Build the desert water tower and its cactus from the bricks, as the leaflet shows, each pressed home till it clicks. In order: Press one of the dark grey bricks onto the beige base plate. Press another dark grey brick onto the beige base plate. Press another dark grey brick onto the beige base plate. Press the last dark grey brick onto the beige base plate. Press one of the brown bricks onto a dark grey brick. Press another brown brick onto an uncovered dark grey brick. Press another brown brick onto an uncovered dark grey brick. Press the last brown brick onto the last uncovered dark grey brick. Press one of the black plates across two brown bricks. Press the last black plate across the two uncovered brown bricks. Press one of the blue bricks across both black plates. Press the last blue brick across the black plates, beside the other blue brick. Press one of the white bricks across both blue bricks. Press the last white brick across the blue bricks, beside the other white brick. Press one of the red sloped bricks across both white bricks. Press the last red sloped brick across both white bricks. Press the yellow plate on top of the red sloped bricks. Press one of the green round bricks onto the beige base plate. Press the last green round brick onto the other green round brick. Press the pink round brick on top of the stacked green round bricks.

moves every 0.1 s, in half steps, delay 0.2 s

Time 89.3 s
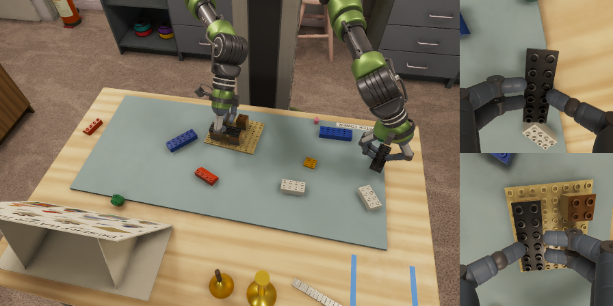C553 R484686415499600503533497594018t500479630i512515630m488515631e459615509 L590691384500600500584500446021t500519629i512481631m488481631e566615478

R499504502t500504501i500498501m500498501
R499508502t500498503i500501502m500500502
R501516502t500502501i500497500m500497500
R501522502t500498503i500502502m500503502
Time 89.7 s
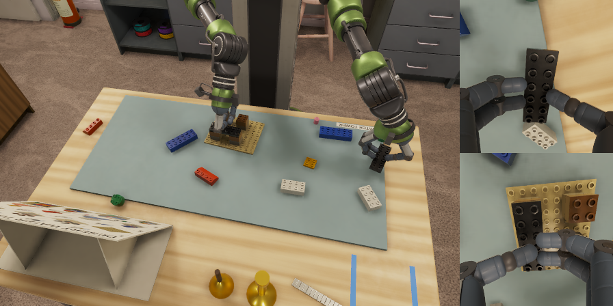C553 R484686415499600500533500594001t500491625i512509628m488508628e458615511 L590691384500600500584500446021t500519629i512481631m488481631e565615478

R501528502
R499532502t500496503i500504503
Ri500505504m500506504
Rt500494504i500505504
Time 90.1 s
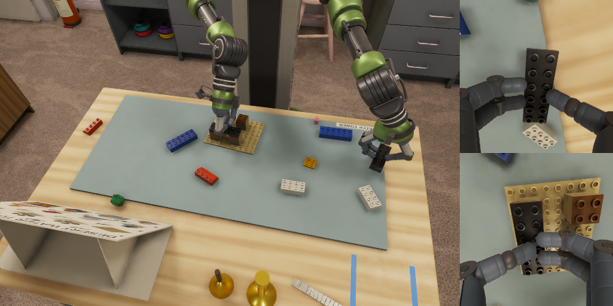C553 R484688415499600499533501594000t500491626i512509628m488509628e458615510 L590690385500600500584500446021t500519629i512481631m488481631e565615477

R499526504t500493505i500506505m500507505
Rt500492506i500506506m500507506
Rt500491507i500507507m500508507
Rt500490507i500508507m500509507
R499512504t500486507i500511508m500512508
R499490504t500485507i500512508m500513508
R497474503500506500500t500484507i500513508m500514508
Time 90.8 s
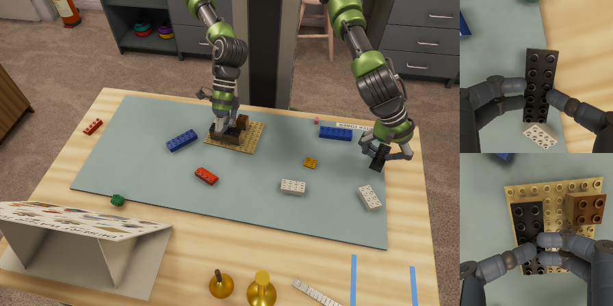C553 R484689415500600499533501594001t500491626i512509627m488509627e459615510 L590690385500600500584500446021t500519629i512481631m488481631e565615477

R492468500498518499500t500486506i500507503m500506502
R488470502495538497500t500481503i500504497m500504497
R484476503493558496500t500480499i500510496m500509496
R482482503490574495500t500490497i500511497m500511497
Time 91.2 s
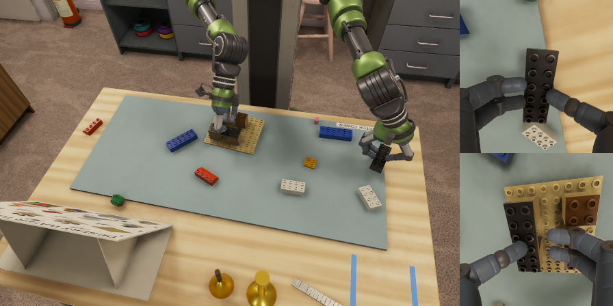C553 R484685415500600499539501592027t500477633i512521635m488521634e458615511 L590691384500600500584500446021t500519629i512481631m488481631e566615477

R482488501488582493500t500499497
R480494502487584491500
R480496502484584490500t500503499
R480496502483582486500t500502499
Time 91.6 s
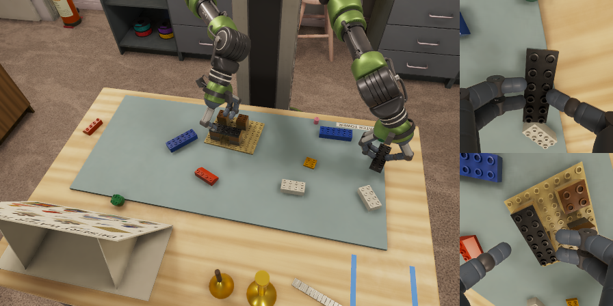C553 R481682415502600494569503573049t500464631i512530631m488530631e458615510 L590690384500600500584500446021t500519629i512481631m488481631e566615478

R480496502483582484500
R480498502482582482500
R480500502484580480500
R480500502483580478500
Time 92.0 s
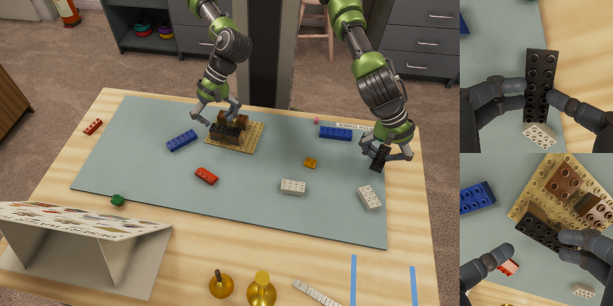C553 R478682415504598483595502532048t500467630i512531631m488532631e459615509 L590691384500600500584500446021t500519629i512481631m488481631e565615478

R480500502484578475500
R480500504484578474500 L493498504500504500500
R480500502486576473500 L480494510500508500500
R480500502489576472500 L454490522499518498500
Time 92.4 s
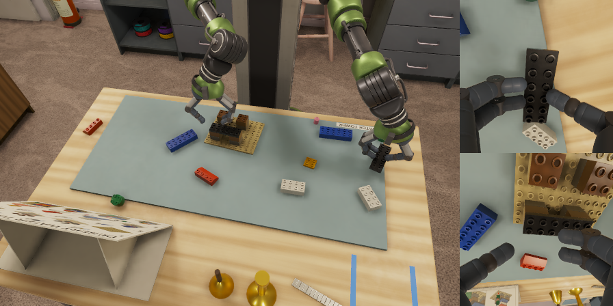C553 R475682415505596471599491487047t500467629i512531631m488532631e459615509 L590691384500600500584500446021t500519629i512481631m488481631e565615478

R480500502493574471500 L425486535499528498500
R482500501497574470500 L401484544499538498500
R482500501500574471500 L386480551500542500500
R482500501502574470500 L381480555500546500500
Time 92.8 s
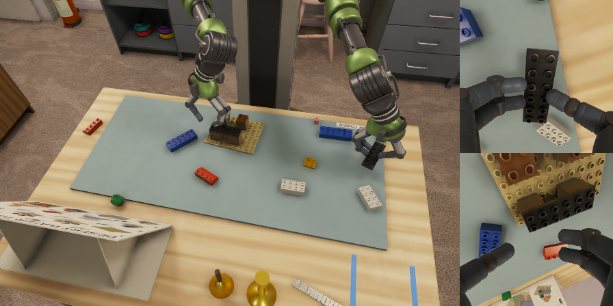C553 R472682415506592462581473447047t500467629i512531631m488532631e458615509 L584689387501600500580499439021t500519629i512481631m488481631e565615482

R482500501503574470500 L379482555500546500500
R481500499505574469500 L377484556500548500500
R481500499506574471500 L377484556500546500500
R481502499506574471500 L377486556501546502500
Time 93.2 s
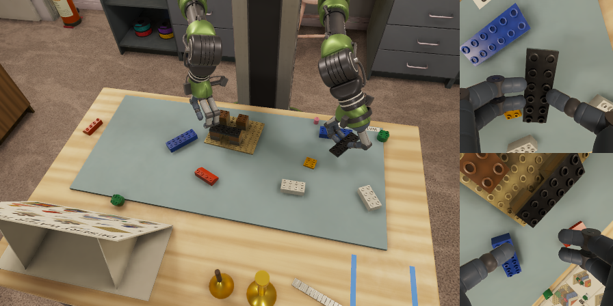C553 R469682415504591460546462419047t500467629i512531631m488532631e458615508 L565686396502600500562499421021t500519629i512481631m488481631e566615494

R481502499506574471500 L377486556501546502500
R482502501506574471500 L377488556501548502500
R482500501506574471500 L377488556500548500500
R482502501506574471500 L377490556500548500500
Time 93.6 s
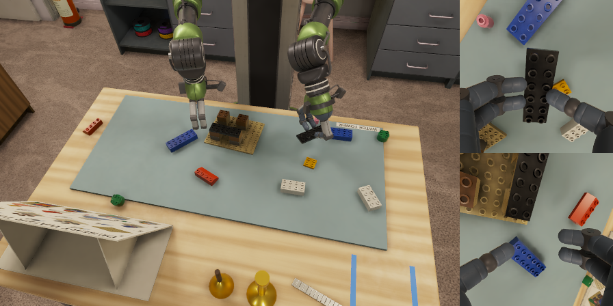C553 R465683414503592461501461408047t500467629i512531631m488532631e458615506 L544684405502600499539498408021t500519629i512481631m488481631e570614500

R481502499506576471500 L377490556501546502500
R481502499508576472500 L377492556501546502500
R481502499508576472500 L376494554501546502500
R481502499513576473500 L376498554501548502500
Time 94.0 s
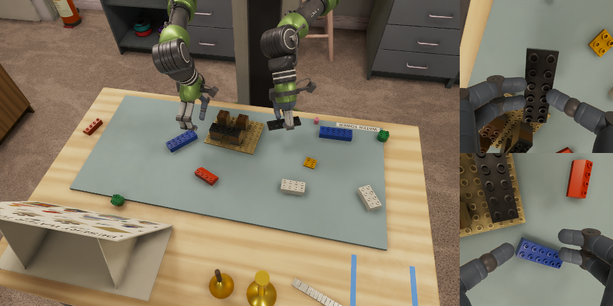C553 R462683414502593463456468416047t500467629i512531631m488532631e457615506 L524682414503600498512498401021t500519629i512481631m488481631e575614499

R483502499516576476500 L378500553501546502500
R483502499518578478500 L388506550500544500500
R483502499521578481500 L401510544500538500500
R483502499520580482500 L427516534501528502500
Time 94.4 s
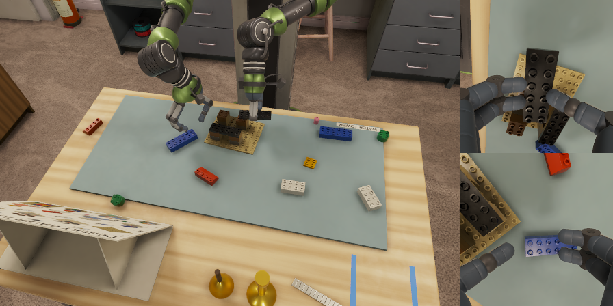C553 R459684414501595469420482443047t500467629i512531631m488532631e456615506 L504682423502600497485498401021t500519629i512481631m488481631e574615493

R480502498520580484500 L454520522501516502500
R481502499519582486500 L478518511501508502500
R483502499519582488500
R483502499518582490500
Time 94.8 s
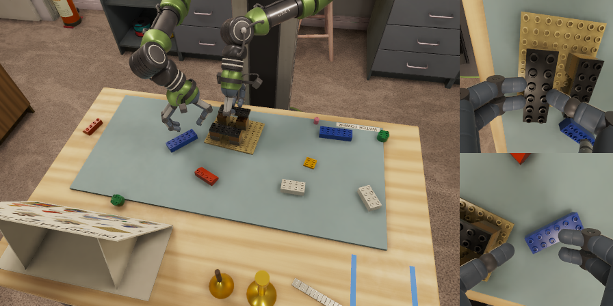C553 R456684414500598480401497484047t500467629i512531631m488532631e456615505 L490684429502600497468498405021t500519629i512481631m488481631e569615489

R483504499516584491500
R481504499515584493500
R481506499511584495500
R483504499510578497500
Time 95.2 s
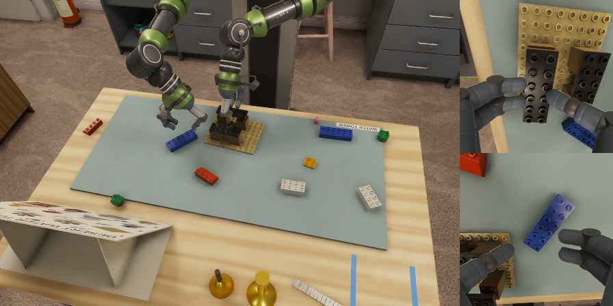C553 R453685414500600492405502531047t500467629i512531631m488532631e456615507 L489686429501600497466498406021t500519629i512481631m488481631e569615489

R485504500506570498500
R490502501504552499500
R494502502502532499500
L501500502
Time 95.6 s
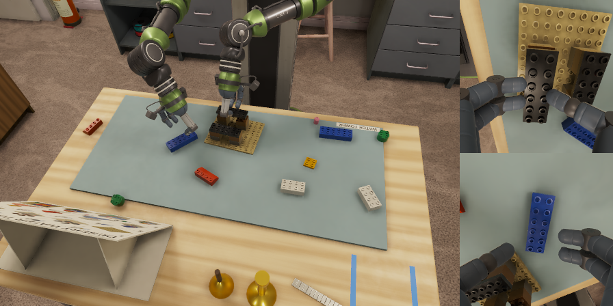C553 R449686413500600498429501571047t500467629i512531631m488532631e456615509 L489686429501600497466498406021t500519629i512481631m488481631e569615489

hold
hold
R502498501
hold
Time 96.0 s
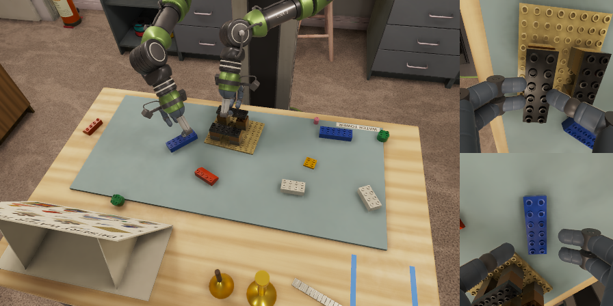C553 R449686413500600499440501580047t500467629i512531631m488532631e457615511 L489686429501600497466498406021t500519629i512481631m488481631e569615489

R501500502500506500500
R498500501500510500500
R498500501500510500500
hold
hold
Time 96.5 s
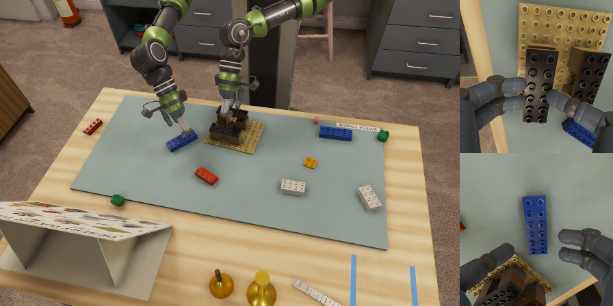C553 R449686413500600499442501582047t500467629i512531631m488532631e457615511 L489686429501600497466498406021t500519629i512481631m488481631e569615489

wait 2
Rt500494506i500505505m500505505
Rt500481514i500518513m500518513
Rt500467516i500533516m500533516
Rt500467511i500536510m500536510
